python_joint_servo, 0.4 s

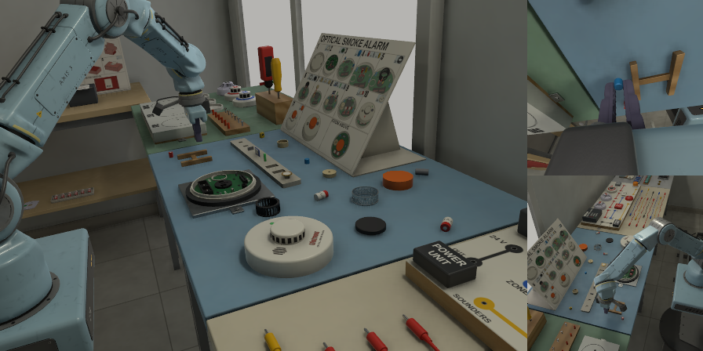R joints -39 46 11 79 -27 66 37, 487 433 46, 1 0 -100, -4 -100 0, 11. Torso joints 439. Base. Camera 301 -716 384, 28 88 -38, 94 -34 -9
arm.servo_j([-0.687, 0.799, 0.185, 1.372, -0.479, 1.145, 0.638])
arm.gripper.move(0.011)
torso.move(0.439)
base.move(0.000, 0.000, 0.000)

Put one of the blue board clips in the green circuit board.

arm.servo_j([-0.606, 0.607, 0.089, 1.681, -0.340, 0.997, 1.040])
arm.gripper.move(0.007)
